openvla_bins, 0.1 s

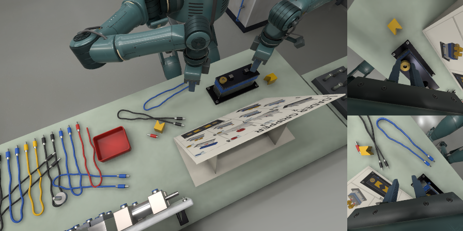R 66 -113 618, 4 41 91, 18 -90 40, 35. L 312 -191 680, 4 41 91, -49 80 -34, 24. Base. Camera 667, -4 -41 -91

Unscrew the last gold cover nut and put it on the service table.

128 128 128 128 128 128 82 128 128 128 127 119 109 0 128 128 128
